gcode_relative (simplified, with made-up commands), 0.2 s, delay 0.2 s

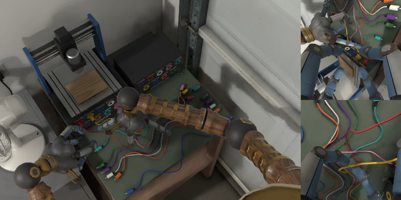R 756 -123 899, 0 0 -100, 75 -66 0, 14, tips 0 -17 163, 143 0 160, 0 17 162, -146 0 157. L 765 86 1054, 28 -73 -62, -66 32 -68, 62, tips 0 41 179, 40 0 178, 0 -41 179, -40 0 179. Base. Camera 157 167 2301, 42 -27 -87, -58 -81 -3

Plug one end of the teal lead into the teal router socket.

T1 G91 G1 X-12.1 Y-3.9 Z0.2 A-0.2 B0.1 C3.0 S14.8
T1 M100 (index) -1.4 -0.1 2.4
T2 G91 G1 X-2.2 Y4.8 Z4.1 A-1.3 B3.0 C0.1 S61.8
